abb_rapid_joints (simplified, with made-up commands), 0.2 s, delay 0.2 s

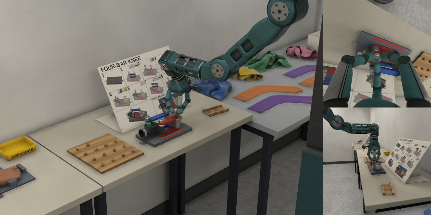R joints 2 36 55 -32 -99 -77, 557 -60 100, 4 11 -99, 31 94 12, 20, tips 0 -19 151, 15 9 151, -16 9 151. Torso joints 832. Base. Camera -598 1562 1052, 55 -72 -42, -80 -60 -1
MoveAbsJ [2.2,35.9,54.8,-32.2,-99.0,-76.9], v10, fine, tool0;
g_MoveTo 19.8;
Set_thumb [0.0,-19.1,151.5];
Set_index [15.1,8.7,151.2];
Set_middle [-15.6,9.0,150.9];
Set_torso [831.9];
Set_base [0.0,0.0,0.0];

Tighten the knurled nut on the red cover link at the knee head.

MoveAbsJ [4.0,42.3,42.4,-20.8,-110.4,-41.0], v300, fine, tool0;
g_MoveTo 4.6;
Set_thumb [0.0,-12.1,148.3];
Set_index [7.2,3.8,147.2];
Set_middle [-8.4,4.9,147.7];
